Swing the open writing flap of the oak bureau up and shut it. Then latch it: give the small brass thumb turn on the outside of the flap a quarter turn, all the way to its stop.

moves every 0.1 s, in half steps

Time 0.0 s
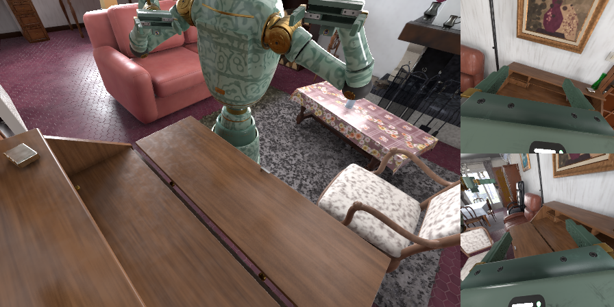C545 R450556439538508408408493461110e402600537 L551531368450508414414505550110e625584428

R504500502500498500500 L508494506500500502500
R512498502 L506488502
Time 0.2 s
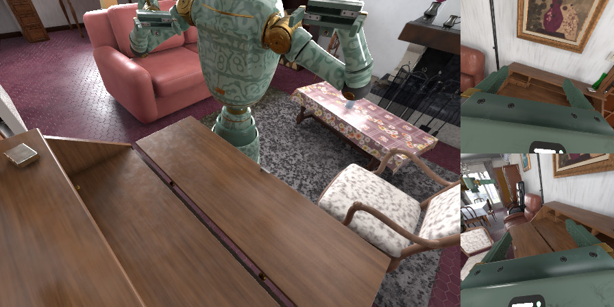C545 R451556439540508409409493460110e402601538 L551529367450508414414504551110e625585429

R506516498502498500500e503524476 L506510500e491482468
R502536498e499544474 L506528502e481510461
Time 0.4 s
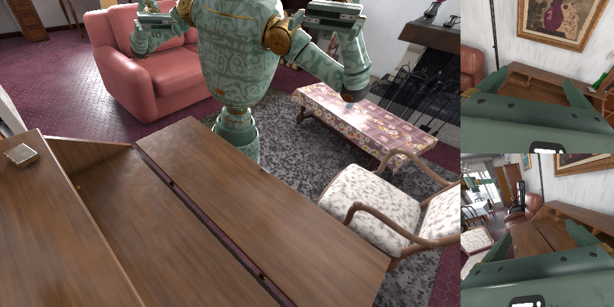C545 R451559439540508409409493459110e402602537 L551532367450508414414504550110e624587428

R500548496502498500500e497554476 L506540502e479526461
R500554498502496500500e501556480 L508548504e481534469
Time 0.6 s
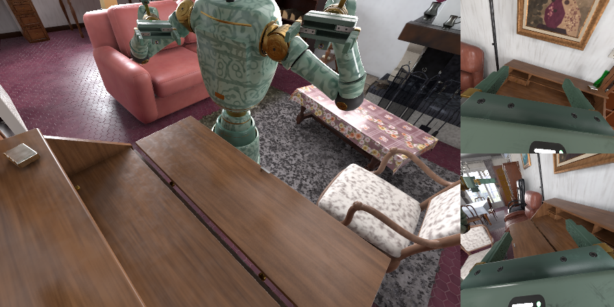C545 R450565438541509409409494459110e402608536 L550539366450509414414504551110e621593425

R506546502e499554478 L512540506e485528471
R508538502500496500500e497548474 L512530508e489520472
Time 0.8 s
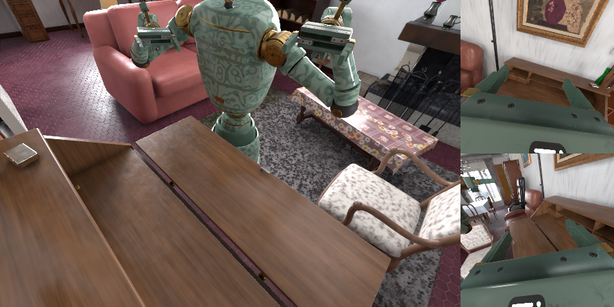C545 R449570437541509409409495458110e401613536 L550544367450509414414504551110e619600424

R512536504500494502500e495546472 L512526508e489518472
R514530508e493544470 L514522508e489516470
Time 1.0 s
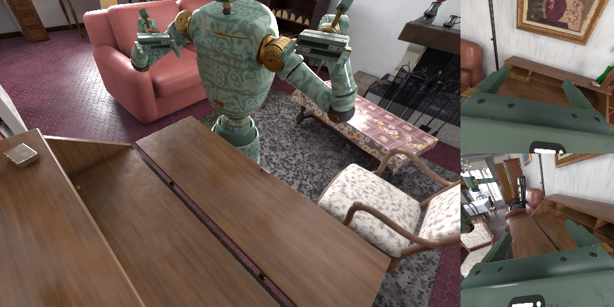C545 R449575437542510410410495457110e400618534 L550548367449509414414504551110e617605422

R516516511e493536464 L516510511e491506468
R522498515e499520472 L516494511
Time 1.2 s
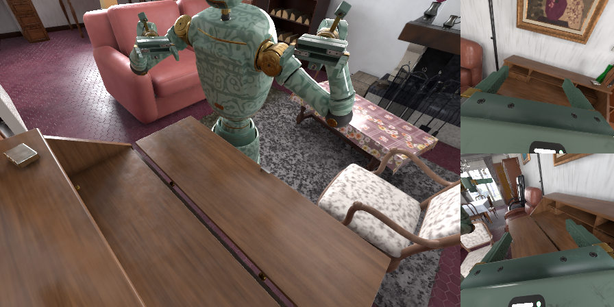C545 R447577436542510410410496458110e398621532 L550550367449509414414504551110e616609420

R527490519496494504500
hold
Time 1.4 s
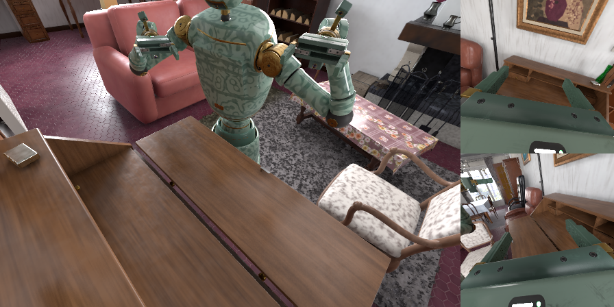C545 R448576436542510410410495457110e398621531 L551549367449508414414504551110e616608419

R525496519
hold
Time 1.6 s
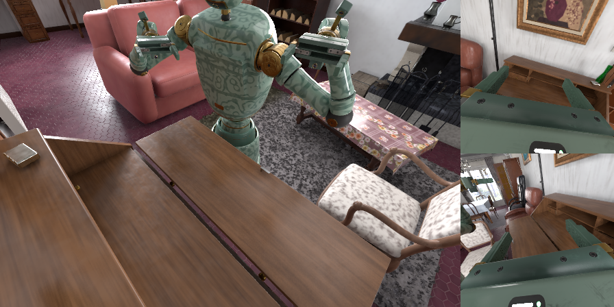C545 R448576436542510410410495457110e398621531 L551549367449508414414504551110e616609420

L510492504
L508492502
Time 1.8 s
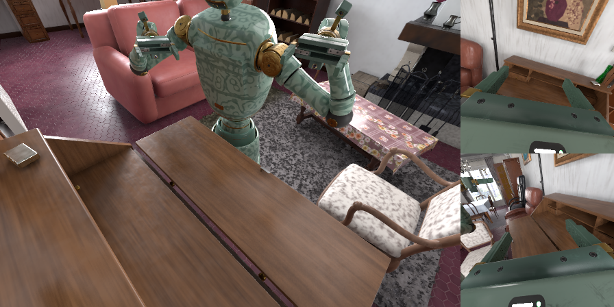C545 R448576436542510410410495457110e398621531 L550549367449508414414504551110e616609420

L494494492498504502500
L471498471498512502500
